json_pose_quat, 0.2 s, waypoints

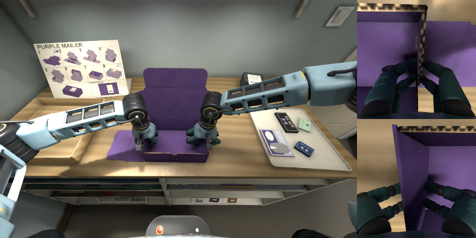R 421 -97 19, 0 3 -100, 2 100 3, 24, tips 19 -20 108, 19 20 109, -19 20 109, -19 -20 108. L 430 130 21, 9 0 -100, 1 100 0, 0, tips 19 9 130, 19 -3 129, -19 -5 130, -19 7 131. Base. Head 0 49. Camera 132 1 509, 66 0 -75, 0 -100 0
{"right": {"position": [0.421, -0.097, 0.019], "rotation": [0.000, 0.008, 1.000, 0.016], "gripper": 0.024, "thumb": [0.019, -0.020, 0.108], "index": [0.019, 0.020, 0.109], "middle": [-0.019, 0.020, 0.109], "ring": [-0.019, -0.020, 0.108]}, "left": {"position": [0.430, 0.130, 0.021], "rotation": [0.044, 0.007, 0.999, -0.001], "gripper": 0.000, "thumb": [0.019, 0.009, 0.130], "index": [0.019, -0.003, 0.129], "middle": [-0.019, -0.005, 0.130], "ring": [-0.019, 0.007, 0.131]}, "base": [0.000, 0.000, 0.000], "head": [0.000, 0.849]}

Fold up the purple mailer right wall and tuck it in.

{"right": {"position": [0.421, -0.101, 0.014], "rotation": [0.000, 0.008, 1.000, 0.003], "gripper": 0.004, "thumb": [0.019, -0.013, 0.105], "index": [0.019, 0.010, 0.103], "middle": [-0.019, 0.011, 0.103], "ring": [-0.019, -0.010, 0.103]}, "left": {"rotation": [0.047, 0.007, 0.999, -0.001], "thumb": [0.019, -0.019, 0.113], "index": [0.019, 0.032, 0.100], "middle": [-0.019, 0.033, 0.098], "ring": [-0.019, -0.032, 0.099]}, "head": [-0.002, 0.847]}
